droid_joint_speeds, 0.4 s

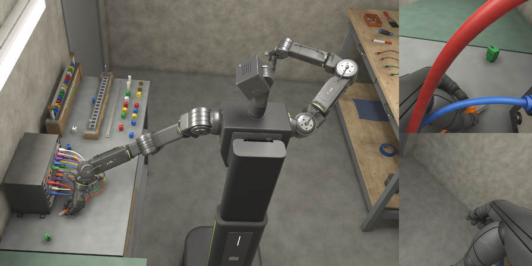R joints 127 44 -112 108 82 -69 65, 545 -159 353, 0 0 -100, 100 0 0, 81, tips 13 -10 103, 18 89 104, 3 90 105, -11 90 102, -24 88 86. L joints 20 41 124 63 -70 -53 112, -121 772 15, -14 65 -75, 90 40 19, 5, tips 12 -26 105, 13 -51 106, 6 -37 62, -8 -34 55, -18 -33 50. Torso joints 812. Base. Camera -1159 343 1588, 70 -7 -71, -2 -100 8

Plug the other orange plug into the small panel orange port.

[0.00, 0.00, 0.00, 0.00, 0.00, 0.00, 0.00, 0.00, 0.000, 0.000, 0.000, 0.000, 0.000, 0.000, 0.000, 0.000, 0.000, 0.000, 0.000, 0.000, 0.000, 0.000, 0.000, 0.02, -0.04, 0.02, 0.12, 0.08, 0.01, -0.14, 1.00, 0.002, -0.002, 0.000, 0.000, 0.000, 0.000, 0.000, -0.001, -0.008, 0.000, 0.000, -0.006, -0.001, -0.004, -0.007, 0.000, 0.000, 0.000, 0.000]
